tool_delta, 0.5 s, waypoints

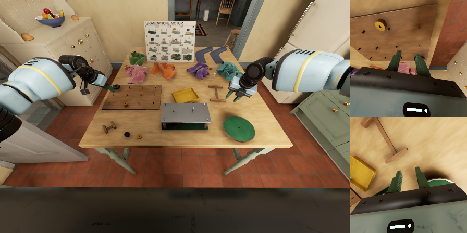R 308 440 472, -7 96 26, 91 17 -37, 36. L -377 431 536, 14 91 39, -94 0 34, 38. Base. Head 0 52. Camera 532, 0 79 62, 100 0 0

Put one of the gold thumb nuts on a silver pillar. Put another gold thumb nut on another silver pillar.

R519529525477501511503 L500500500 B500500500
